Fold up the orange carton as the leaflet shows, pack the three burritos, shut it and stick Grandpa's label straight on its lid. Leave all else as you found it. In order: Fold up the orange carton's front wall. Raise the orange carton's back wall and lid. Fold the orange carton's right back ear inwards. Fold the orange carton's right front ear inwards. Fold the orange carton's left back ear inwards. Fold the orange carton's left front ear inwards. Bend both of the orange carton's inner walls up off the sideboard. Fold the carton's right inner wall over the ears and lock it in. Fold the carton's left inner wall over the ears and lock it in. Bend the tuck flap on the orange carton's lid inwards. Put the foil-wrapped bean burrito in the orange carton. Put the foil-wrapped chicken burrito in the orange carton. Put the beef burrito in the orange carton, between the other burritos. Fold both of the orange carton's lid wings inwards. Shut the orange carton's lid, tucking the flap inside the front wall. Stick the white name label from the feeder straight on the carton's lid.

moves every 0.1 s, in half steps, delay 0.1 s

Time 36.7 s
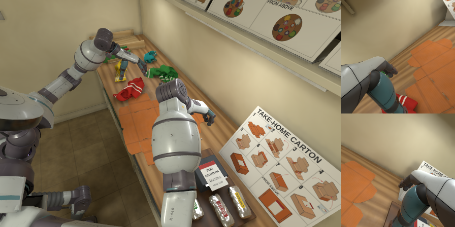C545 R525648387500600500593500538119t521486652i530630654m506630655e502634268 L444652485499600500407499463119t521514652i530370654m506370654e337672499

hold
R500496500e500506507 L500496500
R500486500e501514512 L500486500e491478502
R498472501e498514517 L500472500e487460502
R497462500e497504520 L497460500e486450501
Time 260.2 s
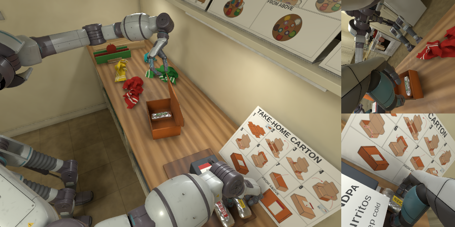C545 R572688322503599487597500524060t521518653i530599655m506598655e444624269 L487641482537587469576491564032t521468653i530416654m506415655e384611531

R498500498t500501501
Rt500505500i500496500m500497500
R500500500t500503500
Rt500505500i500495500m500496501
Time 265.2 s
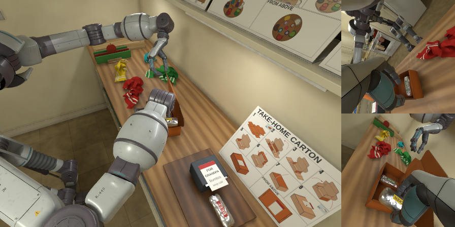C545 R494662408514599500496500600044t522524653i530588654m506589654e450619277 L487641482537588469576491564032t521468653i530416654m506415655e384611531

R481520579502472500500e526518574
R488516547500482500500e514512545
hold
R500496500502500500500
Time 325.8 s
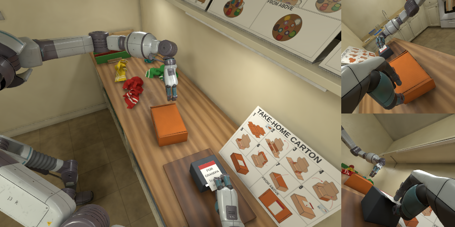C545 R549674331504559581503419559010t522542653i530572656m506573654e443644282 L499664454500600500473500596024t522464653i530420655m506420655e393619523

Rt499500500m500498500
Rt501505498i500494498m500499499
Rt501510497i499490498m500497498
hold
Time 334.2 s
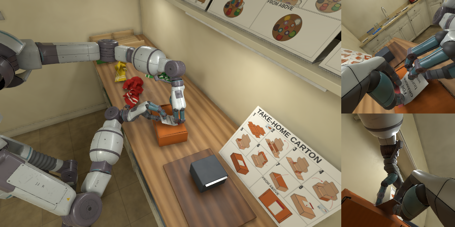C545 R490668417591540488540408494015t521539653i530573654m506575654e418689311 L508674421500600501473500596024t522464653i530420655m506420654e409623505

R504498500t501492500
R502500500
R494500497t501499501
R484500495t501501501
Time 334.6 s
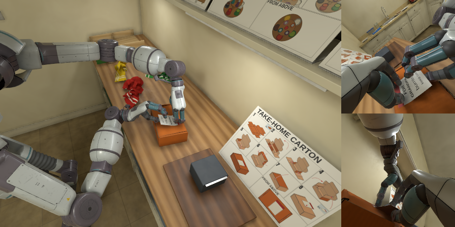C545 R490667417591540488540408494034t521526652i530581654m506581654e418689311 L508674421500600501473499596024t521464654i530420655m506419654e410623505

R472500494t500504500 Lt499500499
R464498493t498505500
R459498490t496506499e489506491
R461500489t496506499e491504491 Lt497503500
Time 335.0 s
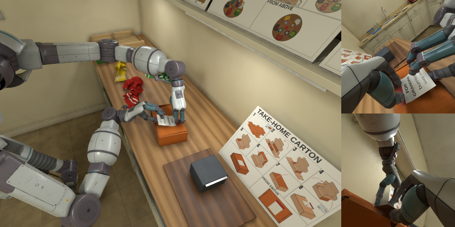C545 R486668416591540488540408494033t524527654i530581654m506581655e416690309 L508674421500600501473499596021t523462653i530421654m506420654e410623504

R472500494t497505499
Rt500503500 Lt497504501
Rt501502500
Lt499501501i500501500m500501500
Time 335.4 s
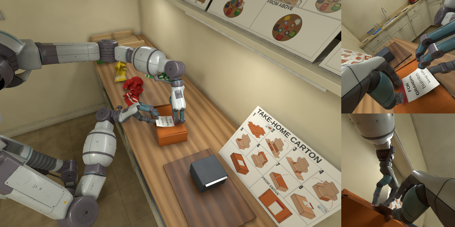C545 R480667414591540488540408494027t521533653i530581654m506581654e414691308 L508674421500600500473500596021t522462652i530421654m506420654e409623505

Lt500496499i500504499m500502499
Lt500493499i500506499m500503499
R504502500 Lt500495499i500504499
Lt499497500i500501500m500501500
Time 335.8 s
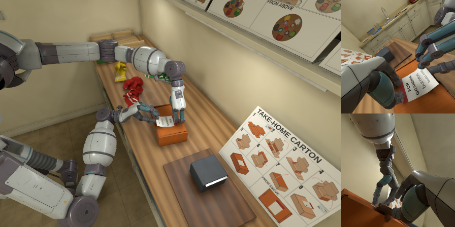C545 R480667414591540488540409494026t521534653i530581654m506581655e414691308 L508674421500600500473500596017t523460652i530424654m506421654e409623505

R504502500 Lt499500500i500498500m500499500
Lt498507501i500494501m500497501
Lt498508502i500495501
Lt498508502i500496501
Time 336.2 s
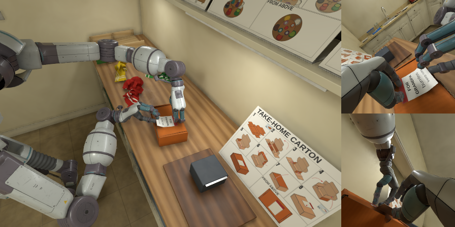C545 R480667414591540488540409494026t521534653i530581654m506581655e414691308 L508675421500600501473499596017t523460652i530424653m506421654e409623505

L500514502501500494500i500496501
L498512502503500484500t497507502
L499512506503500484500t497507501
L505512508
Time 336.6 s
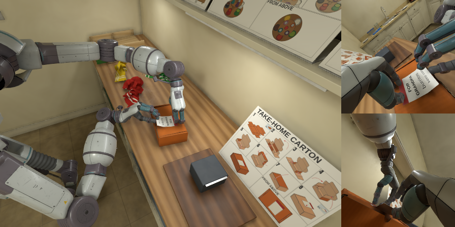C545 R481667414591540488540409494026t521534653i530581654m506581655e414691308 L508674420505600502473499596022t523463653i530421654m506420654e408623506

L513514511t497507501i500498501
L515514511
L515514511t498504501
L515514513i500499501
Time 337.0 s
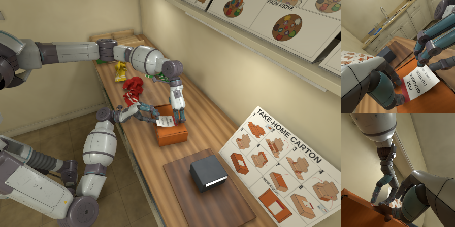C545 R480667414591540488540409494026t521534653i530581654m506581655e414691308 L510674422508600502473500596027t521467654i530419655m506420654e408623507

L513514511500500498500t500498499
Lt501495499
Lt501495499i500501500
L502514504502500500500t501495499
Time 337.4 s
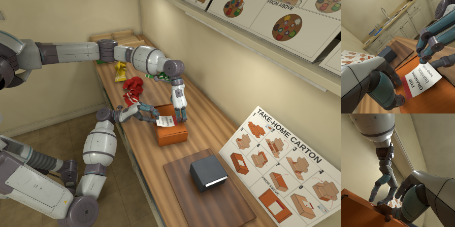C545 R480667414591540488540409494026t521534653i530581654m506581655e414691308 L512674423509600501473501596029t521468654i530418655m506420654e408624506

Li500501499
R504504500
R506506503 L502514504t500501500
R512506505
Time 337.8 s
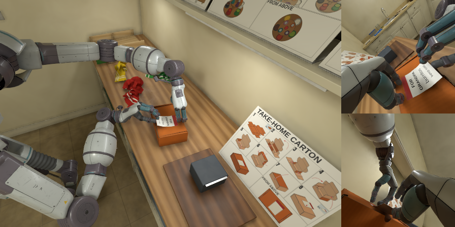C545 R481668414591540488540409494026t521534653i530581654m506581655e414691308 L512674423509600501473501596024t521463653i530419655m506420654e408624506

R518504506 Lt500501500
R522502506 Lt500496499i499504499m500502499
R524502506 Lt501491498i499507498m500503499
R518502506 Lt501488497i499509498m500504499
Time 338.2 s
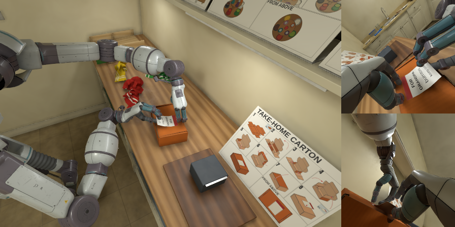C545 R483668415591540488540409494026t521534653i530581654m506581655e415691309 L512674423509600501473501596024t521463653i530419654m506420654e408624506

hold
R502502502 Lt499508502i500498501m500498501
Rt500501500m500498500 Li501495502
Rt500504500i500497500m500495500 Li501494502m500497501
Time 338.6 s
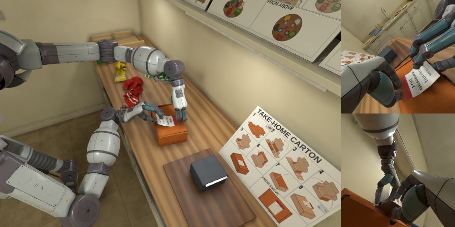C545 R486668416591540488540409494026t521534653i530581654m506581655e416690309 L512674423509600501473501596010t522454650i529424653m506423653e408624506

Rm500495500 Lt500506502i501494502
Rt500504500i500497500m500495500 Lt500505501
Rt500503500i500496500m500495500 Lt500505501i500494501
Rt500503500m500495500 Lt500506501
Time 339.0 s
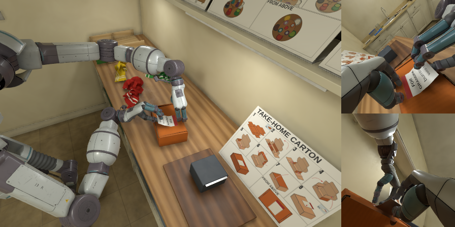C545 R486668416591540488540409494019t522538653i530578654m506576655e416690309 L512674423509600502473501596020t521461653i530422654m506420654e408624506

Rt500503500i500496500m500495500 Li500493501
Rt500503500i500496500m500495500 Lt500506502i500494502
Rt500503500i500496500m500495500 Li500494502
Rt500503500i500496500m500495499 Lt500506502i500494502
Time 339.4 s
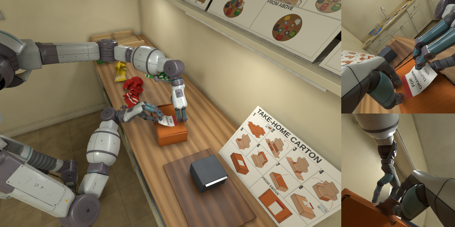C545 R486668416591540488540409494010t522541653i530573654m506570655e416690309 L512674423509600502473500596022t521463653i530420654m506420654e408624506

Rt499503500i500496500m500496499 Lt500506501
Rt499504500i500496500m500498500
Ri500496500 Lt501506501
Rt500504500i500496500
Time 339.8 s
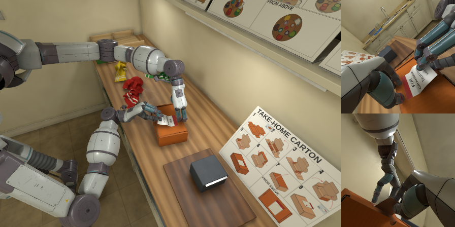C545 R486668416591540488540409494002t521544653i530569654m506565654e416690309 L512674423509600502473500596024t521464654i530420655m506420654e408624506

Rt500505500
Rt500505500i500498500
Rt500502500 Lt501505500
Rt500505498i500496499m500497499
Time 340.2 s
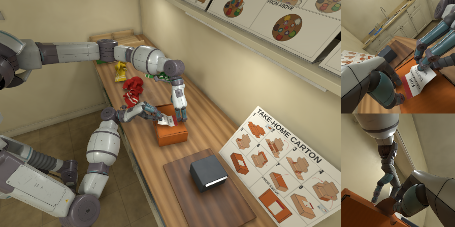C545 R486668416591540488540409494000t522547654i530566655m506566655e416690309 L512674423509600502473500596025t521465654i530420655m506420654e408624506

Rt500509496i500493497m500495497
Rt501513495i500492496m501494497 Lt500502500
R504500500i500493497 Lt500501500
R510492503t501510497i499495498m501496498 Lt500500501i500495500
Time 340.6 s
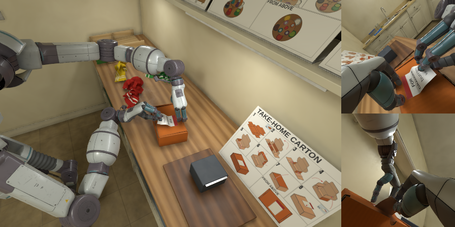C545 R486668416591540488540409494000t522548653i530564654m505565654e416690309 L512674423509600502473501596028t522468653i530420655m506420654e408624506

R516482505 Lt500499500
R520478506
R524480506e519486508 Lt500499500
R526480506 Lt500498500i500499501
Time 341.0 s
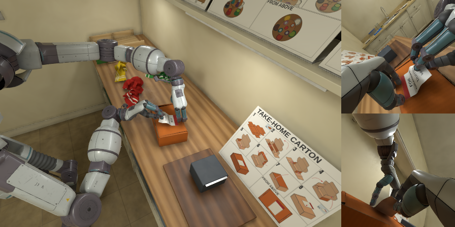C545 R488665416591540488540409494000t522548653i529564654m506565654e417689311 L512674423509600502473500596028t522467653i530417655m506420654e408623506

R524484504
R514492503 Lt500497500i500500501
Li501500500
Lt500496500i501501500
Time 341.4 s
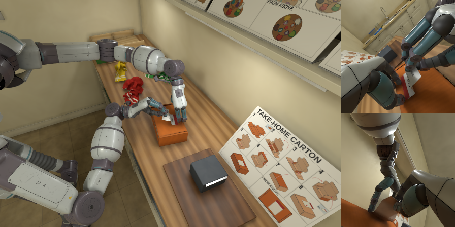C545 R492662417591540488540409494000t522548653i529564654m506565654e420687312 L512674423509600502473500596028t521467654i530417655m506420654e408624506

hold
L502508502t500496499i500502500
L509486509t500496499
L510464525500500502500t500496499i500503500e501476506
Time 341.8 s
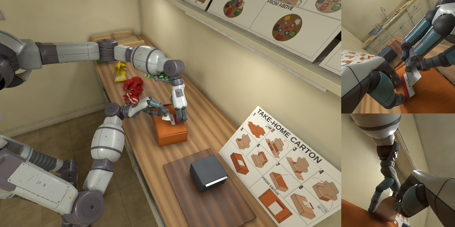C545 R492662417591540488540409494000t522548653i529564654m506565654e420687312 L512674423508600502473500596026t522465654i530417655m506420654e408623506

L493456558498500506500t499500500e486472527
L470466588497502510500t500502500e466482543
R500506502500494500500 L459478603497502510500t500502500e456492550
R502512502500490500500 L464478593497500510500e458490545
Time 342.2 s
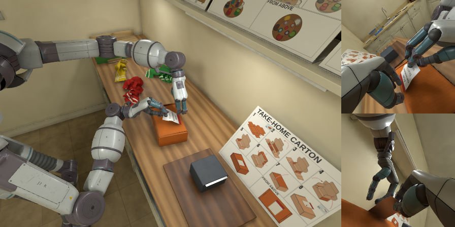C545 R492662417591541488540409494000t522548653i529564654m506565654e420687312 L510667434505600501473500596022t521463653i530420655m506420654e405619511

R498526496500492500500 L477490556
R492532495 L492498517
R488534495
R490528495
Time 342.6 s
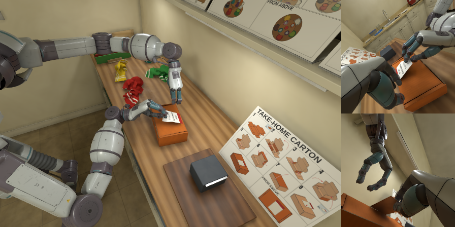C545 R492666417591540493540409496000t522548653i529564654m506565654e419688308 L505664447501600500473501596023t521464653i530420655m506420654e399618517

R494518498
hold
hold
R500500500500500502500
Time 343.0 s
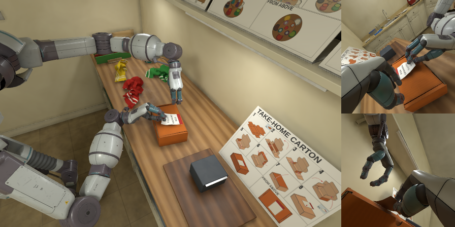C545 R490670417591540493540408496000t522548653i529564654m506565654e417689307 L505664447500600500473500596023t521464653i530420655m506420654e400618517

hold
hold
hold
hold
R498500500
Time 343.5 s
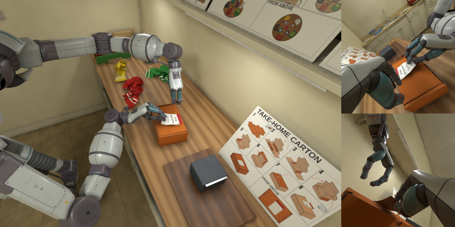C545 R490670417591541492541409496000t522548653i529564654m506565654e417689307 L505664447500600500473500596023t521464653i530420655m506420654e400618517

L500500502
R498500500
hold
hold
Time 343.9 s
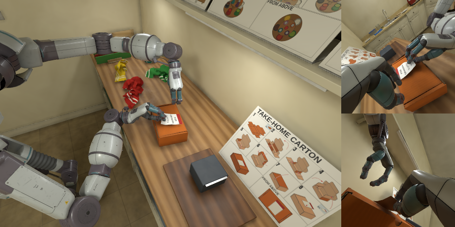C545 R490670417591541493541409496000t522549653i529564654m506565654e417689307 L505664447500600500473500596023t521464653i530420655m506420654e400618517

L501502494
R500500500 L505506462
L510512429
L512516409e535506461
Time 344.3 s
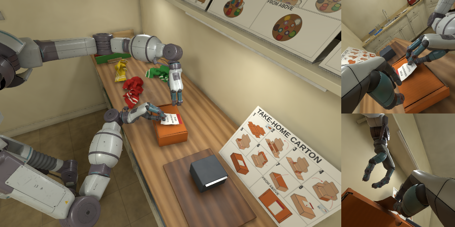C545 R490670417591541492541409496000t522548653i529564654m506565654e417689307 L506665442500600500473500596023t521464653i530420655m506420654e401619516

L512516409e535504461
R500500500 L511522423e529508464
L507532440e523516470
L505532466e512516481
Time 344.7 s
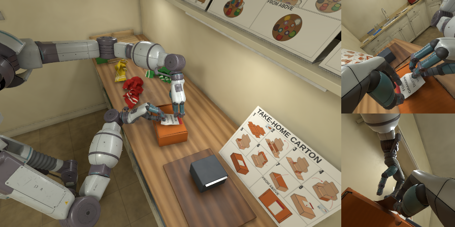C545 R490670417591541492541409496000t522548653i529564654m506565654e417689307 L508669424500600500473500596023t521464653i530420655m506420654e408620508

L503530486e503516490
L502526498e498514498
L500522500e498510500
hold
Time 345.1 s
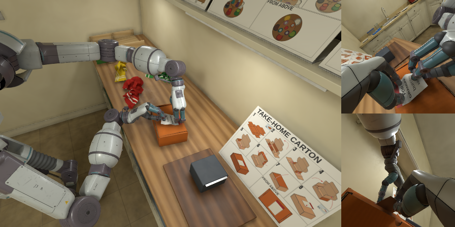C545 R490670417591541492541409496000t522548653i529564654m506565654e417689307 L509674421500600500473500596024t522464653i530420655m506420654e409623505

Rt500510497i500494498m500496499 Li499499499
Rt500511497i500493498 L500516502
Rt500509497i500494498
Rt500507498i500496498m500498499
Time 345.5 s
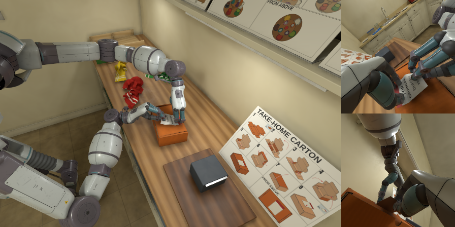C545 R490670417591541492541409496000t522549653i530564654m506565655e417689307 L509674422501600501473500596024t522464653i530420654m506420654e409623505

R504500500t500502499i500499499m500499499 Li500499500
R504498500t500499500i500501500m500501500 Lt500496500i500502500m500501500
R506498501 Lt501491498i500505499m500503499
R506498501t500499500i500501500m500501500 Lt501488497i500507498m500504499
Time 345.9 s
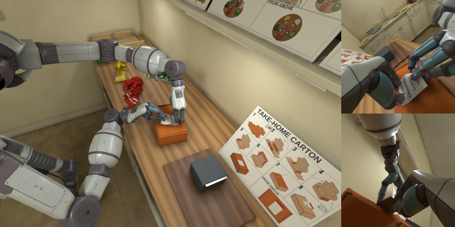C545 R490669417591541492541409496000t522547653i530565654m506565655e417689307 L509674422501600501473499596023t522463653i529420654m506420654e409623505

Rt500499500i500502500m500502500 Lt501490498i500505499
R504498500t500497500i500504500m500504500e508494499 Lt500504501i500496501m500497501
R504496500t500492500i500508500m500509500 Lt499509502
R502496498t500487500i500511501m500511500 Lt499511503i500494502m500494502
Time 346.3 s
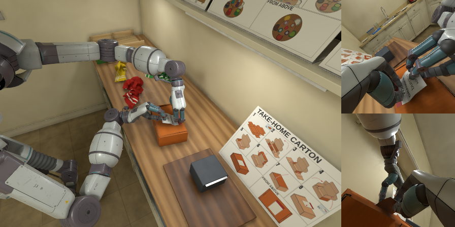C545 R490668417591541493541409496002t522546653i530567654m506568655e418689307 L509675422501600501473499596013t522457651i529424653m506423653e409623505

R502498498t499484500i500512501m500512500 Lt499511503i501495502
R502498500t499486499 Lt499511503m500496502
Rt499490499m500504500 Lt499511502i501496501m500497501
Lt499511502
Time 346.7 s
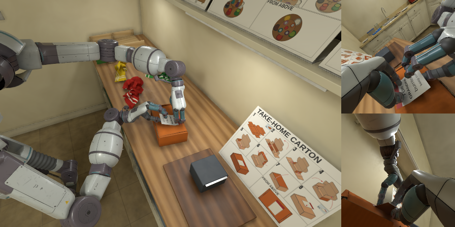C545 R491668417591541492541409496031t522529653i530580655m506581655e418688307 L509674421501600500473500596021t522461653i530420655m506419655e409623505

hold
Rt499501500 Lt498511502
Rt499503501
Rt500505501 Lt498511501i499499500
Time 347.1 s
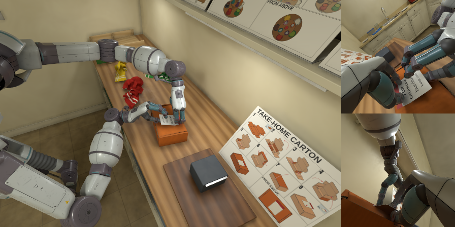C545 R491668417591541492541409496035t521526652i530581655m506581655e418688307 L509674421501600500473500596024t522463653i530419655m506418655e409623505

Rt500505501 L499520506
Rt500505500 L499524506m499500500
R500500500t500504500
R496500498 Lt499510502
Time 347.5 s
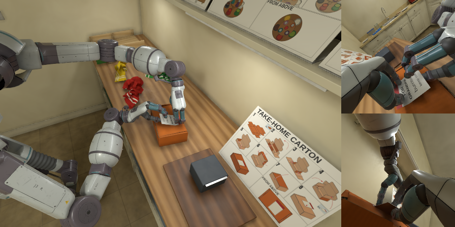C545 R490668417591541493541409496029t522531653i530581655m506581655e418688307 L509674421501600500473500596026t521465653i530419655m506418655e409623505

R492498497t499503500 Li500500501m500500501
R488498499
R486496499t497503499 Li500501500m500501501
R484496499 Lt499509502
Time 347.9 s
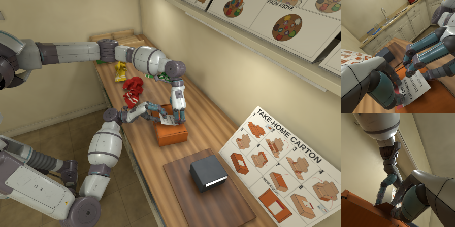C545 R489668416591541492541409496029t523531654i530581655m506581655e418688307 L509674421501600500473500596026t522465653i530420655m505419655e409623505

R486496499t496504498
R490496499t495504498 Lt498507501m501499500
Rt494505498 Lt497507501
hold
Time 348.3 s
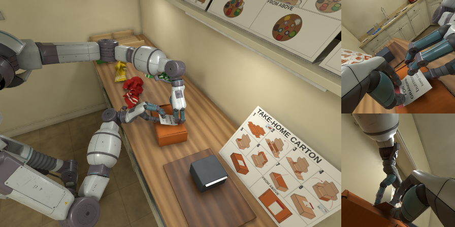C545 R488667416591540492540409496029t524532654i530581655m506581655e417689306 L509674421500600501473499596026t523466654i530420655m506420655e410623505

Rt493504498 Lt496507501
hold
R492498499t494504498 Lt495506501
R486498497
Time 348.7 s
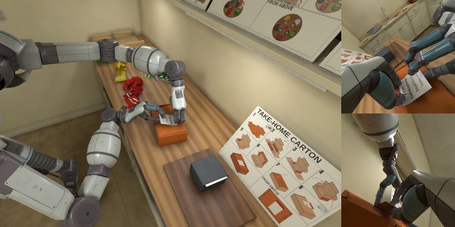C545 R487667416591541492540409496027t522533653i530581655m506581655e417689307 L509674421500600501473499596026t523466654i530420655m506420655e410623505

R482498496t494504499
R480498496 Lt495505501m499500500
R476498494t494503499 Lt495504501
R469498491e493502489
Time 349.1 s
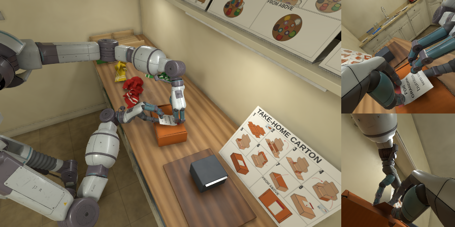C545 R485667415591541492540409496028t522533653i530581655m506581655e416690306 L508674421500600501473499596026t523466654i530420655m506420655e410623505

R463498491t499501500 Lt494504500
R469502491t504499501
R480504494t505499501
R494504497 L504524504t495503500
